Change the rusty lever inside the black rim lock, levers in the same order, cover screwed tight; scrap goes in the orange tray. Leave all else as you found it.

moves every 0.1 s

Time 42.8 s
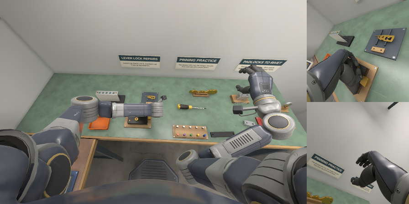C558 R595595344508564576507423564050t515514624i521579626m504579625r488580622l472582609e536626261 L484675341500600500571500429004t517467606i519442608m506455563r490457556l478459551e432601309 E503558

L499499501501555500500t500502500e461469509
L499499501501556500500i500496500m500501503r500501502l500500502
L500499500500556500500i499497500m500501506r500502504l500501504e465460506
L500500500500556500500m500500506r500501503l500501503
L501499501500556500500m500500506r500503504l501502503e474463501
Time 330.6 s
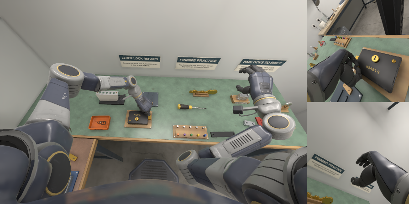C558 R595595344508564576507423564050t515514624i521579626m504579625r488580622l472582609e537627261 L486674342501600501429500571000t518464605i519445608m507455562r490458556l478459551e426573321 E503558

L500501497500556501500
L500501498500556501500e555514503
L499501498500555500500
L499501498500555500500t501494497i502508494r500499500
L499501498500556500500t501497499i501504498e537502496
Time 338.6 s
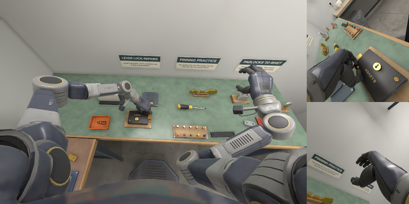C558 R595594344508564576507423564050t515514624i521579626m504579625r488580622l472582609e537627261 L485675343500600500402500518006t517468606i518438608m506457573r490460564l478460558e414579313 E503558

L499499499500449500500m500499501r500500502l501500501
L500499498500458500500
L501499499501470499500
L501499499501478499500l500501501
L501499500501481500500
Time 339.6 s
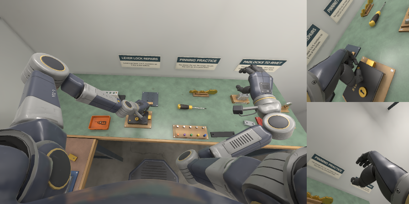C558 R595594344508564576507423564050t515514624i521579626m504579625r488580622l472582609e536626261 L485674343501600501447501415006t517468607i518437608m506456574r490460566l478461560e418563319 E503558

L499501497499448500500e483565475
L499500498499445500500
L498500498500443500500
L500500499501443500500e534546491
L501500499500443500500
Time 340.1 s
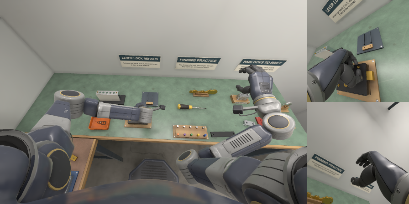C558 R595594344508564576507423564050t515514624i521579626m504579625r488580622l472582609e537626262 L484674342501600500545500411006t517468607i518437608m506456574r490460566l478461560e421593310 E503558

L502499499500443500500t500495500i500505500e544531494
L501500499500444501500
L500500498501455501500i500505500
L499500497500477501500i500505500e518505499
L499500498500494500500i500500499
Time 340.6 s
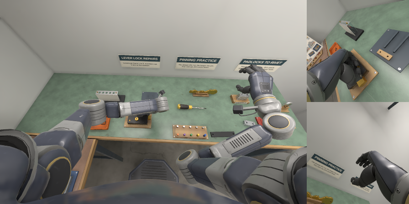C558 R595594344508564576507423564050t515514624i521579626m504579625r488580622l472582609e536626261 L484674341500600500594500465000t517463607i518443608m506456574r490460566l478461560e439604307 E503558

Lt500499500i500499500
L499500499t500502500i500501500
L499499500501511500500t501499498i501505498m500500499r500500499l501500499
L499499501501533500500t501497497i501507497m500500497r500500497l501500497e477491503
L499499501500549500500t501497498i501505498m500500497
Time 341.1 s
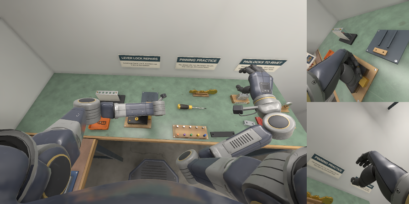C558 R595594344508564576507423564050t515514624i521579626m504579625r488580622l472582609e536627261 L484674342500600500578500437000t518463605i519444608m506456572r490460564l479461558e434602308 E503558

L499500500500555500500m500500497r500500497l501500497e460475506
L500500500500556500500t500496498i501505497m500500497r500500497l501499497
L501500500500556500500t500495498i501506497m500500497e463461508
L501500500500556500500t500494497i501507496m500500497r500500497l500500498
L501500500500556500500t501493497i502508496m500500497l500500498
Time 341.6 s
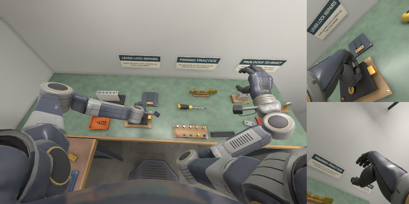C558 R595595344508564576507423564050t515514624i521579626m504579625r488580622l472582609e536627261 L484674342500600500483500401000t518463605i519444608m506456567r490460560l479461554e414585311 E503558

L501500499500555500500t501492496i502509495m500500497r500499497l500500498
L501500499500555500500m500500497l500499498
L502500499500556499500t501493497r500499498
L502500499500556499500m500499498r500499499l500499499
L502500499500556500500e528481517
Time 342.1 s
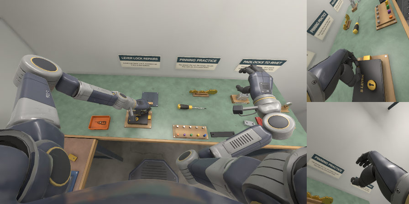C558 R595595344508564576507423564050t515514624i521579626m504579625r488580622l472582609e536627261 L485674342500600501406500466000t517463605i519444608m506456563r490459557l478459551e413563317 E503558

L503500499500556500500e525500512
L503500498500556500500r499499499l500499499e519519506
L503500498500556500500e515533500
L501501498500555500500e526535502
L500501497500555501500e542526507
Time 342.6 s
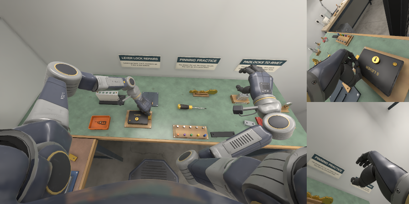C558 R595594344508564576507423564050t515514624i521579626m504579625r488580622l472582609e537627261 L486674342501600501424500565000t517463606i519444608m506455563r490458556l478458551e425572321 E503558

L500501497500555501500e551519507
L500501497500555501500
L500501497500556500500
L500501497500556500500e550510498
L499501497500556500500t501496498i501505497
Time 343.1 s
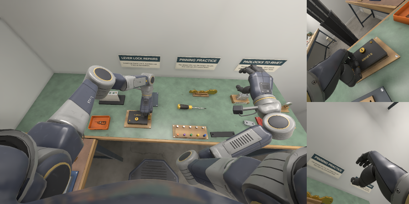C558 R595595344508564576507423564050t515514624i521579626m504579625r488580622l472582609e536627261 L485674342500600500518500598000t517463606i519444608m506455563r490458556l478458551e451578323 E503558

L499501497500556500500t500499500i500501500e531502497
L500501498500535500500t500501500i500498500
L501501499500490500500t500503500i499497500
L501501499501457500500t500504501i500495500
L500500500500445499500t500504500i499495500m500500502r500501501l500501501
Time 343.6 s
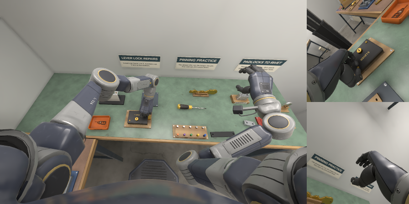C558 R595595344508564576507423564050t515514624i521579626m504579625r488580622l472582609e536627261 L485675342499600501518499598004t517467606i519441608m506455563r490458556l478458551e454579322 E503558

L500500500500444499500t500502500m500501506r501503503
L500500500500444499500m500502507r500501506l500501504
L500499500500444499500m500501507r500501505l501501503
L499498500500444500500i499499500
L499498499500444500500m500499503r500500502l501502503
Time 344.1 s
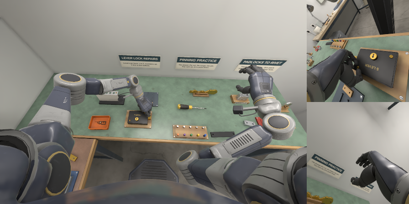C558 R595595344508564576507423564050t515514624i521579626m504579625r488580622l472582609e537627261 L485675342499600500423500564006t517468606i518438608m506457572r490460562l478460554e426581318 E503558

L499499499501444500500r500500502
L499500499501445499500m500500502r500500502l501501503
L499499499500447499500r500500502
L499499499500453499500r500500502
L500499499500466500500l500500501
